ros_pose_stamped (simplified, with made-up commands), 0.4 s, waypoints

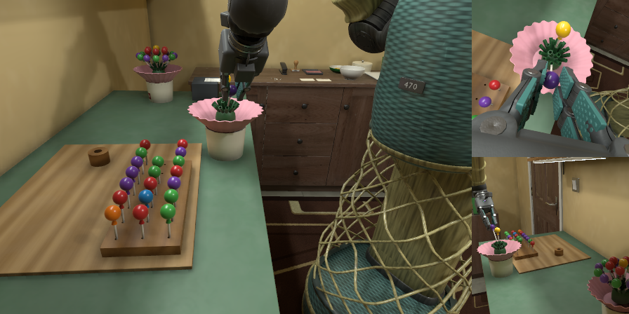R 593 -166 214, -21 -66 -72, -94 34 -4, 20. Camera 917 392 380, -46 -76 -46, -86 51 2
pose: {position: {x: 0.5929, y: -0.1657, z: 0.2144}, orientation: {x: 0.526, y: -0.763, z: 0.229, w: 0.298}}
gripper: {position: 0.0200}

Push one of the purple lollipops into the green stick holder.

pose: {position: {x: 0.5922, y: -0.1703, z: 0.2123}, orientation: {x: 0.526, y: -0.763, z: 0.229, w: 0.298}}
gripper: {position: 0.0120}
